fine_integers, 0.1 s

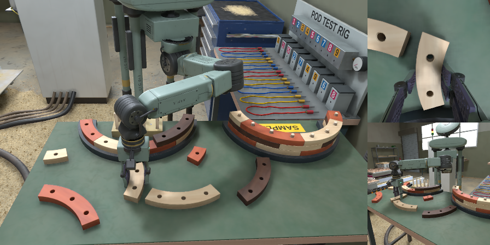R 654 -333 -1, 0 0 -100, -41 -91 0, 46. Base. Camera 1244 -490 636, -72 38 -58, 44 90 4
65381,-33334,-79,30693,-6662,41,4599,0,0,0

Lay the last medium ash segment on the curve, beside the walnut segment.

65381,-33334,221,30703,-6661,63,3643,-17,-7,1
